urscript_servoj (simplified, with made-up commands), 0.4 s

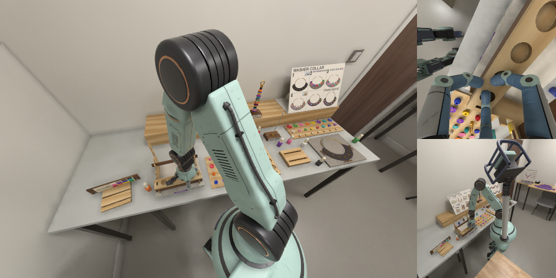R joints -4 25 138 -5 9 37, 329 20 878, 5 -1 -100, 87 -48 4, 17, tips 0 -15 131, 15 7 133, -16 8 133. Torso joints 307. Base. Head -43 49. Camera 27 157 1557, 48 -45 -75, -68 -73 0
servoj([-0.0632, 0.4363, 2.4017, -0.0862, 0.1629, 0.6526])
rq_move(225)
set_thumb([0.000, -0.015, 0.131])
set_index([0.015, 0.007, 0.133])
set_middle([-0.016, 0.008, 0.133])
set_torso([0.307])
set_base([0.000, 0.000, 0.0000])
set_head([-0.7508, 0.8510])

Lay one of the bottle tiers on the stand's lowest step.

servoj([-0.0648, 0.4404, 2.4034, -0.0886, 0.1559, 0.6568])
rq_move(251)
set_thumb([0.000, -0.006, 0.126])
set_index([-0.013, -0.003, 0.107])
set_middle([0.012, -0.001, 0.108])
set_head([-0.7489, 0.8512])
